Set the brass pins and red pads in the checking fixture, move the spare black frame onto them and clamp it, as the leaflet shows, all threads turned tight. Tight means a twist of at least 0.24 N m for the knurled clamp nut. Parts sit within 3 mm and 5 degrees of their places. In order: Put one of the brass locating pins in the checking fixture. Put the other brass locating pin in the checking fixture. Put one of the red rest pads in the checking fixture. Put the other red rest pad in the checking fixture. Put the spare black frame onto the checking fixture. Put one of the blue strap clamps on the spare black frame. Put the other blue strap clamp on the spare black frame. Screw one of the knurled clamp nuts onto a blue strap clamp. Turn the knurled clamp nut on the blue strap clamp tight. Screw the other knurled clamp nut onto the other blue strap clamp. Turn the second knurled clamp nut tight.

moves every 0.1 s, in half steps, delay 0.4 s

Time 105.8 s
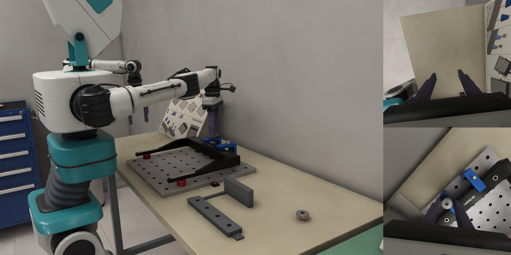C514 R519596587500600500468500405043e493531516 L430588631500600500588500548069e356519643

R500500500500400500500
R500500500500440500500
R500500500500480500500
hold
R500500500500500500460
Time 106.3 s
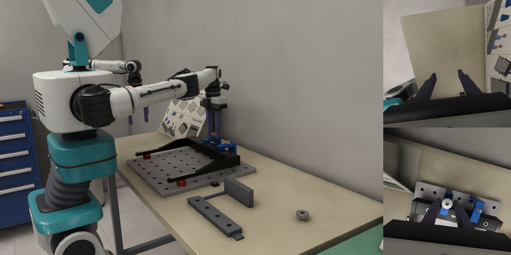C514 R519596587500600500565500424043e493532516 L430588631500600500588500548069e356519643

R500500500500500500460
R500500500500500500460
hold
R500500500500502500490
R500500500500500500490
R500500500500500500490
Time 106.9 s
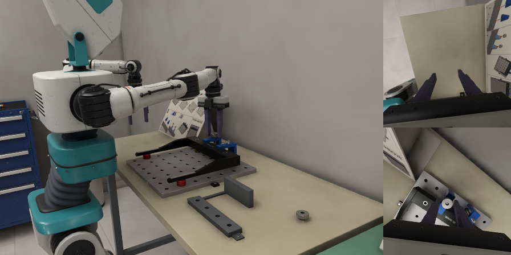C514 R519596587500600500583500445043e493532516 L430588631500600500588500548069e356519643

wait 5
R500500500500546500500
R500500500500592500500
R500500500500606500500
R500500500500606500500
R500500500500606500500
